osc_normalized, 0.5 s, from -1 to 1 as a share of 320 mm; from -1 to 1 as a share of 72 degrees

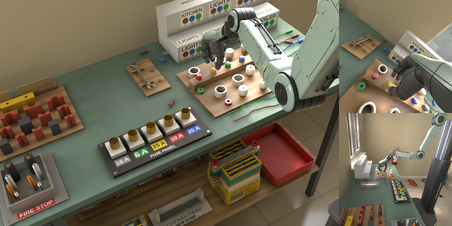R 651 -82 91, -1 0 -100, 100 -1 -1, 30, tips 19 31 148, 31 80 150, 8 80 150, -13 49 80. Base. Camera -283 536 975, 64 -29 -71, -47 -88 -6

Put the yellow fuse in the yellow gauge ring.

[0.000, -0.002, -0.013, 0.000, 0.000, 0.000, 0.48, 0.000, 0.000, 0.000, 0.000, 0.000, 0.000, 0.000, 0.000, 0.000, 0.000, 0.000, 0.000, 0.000, 0.000, 0.000]
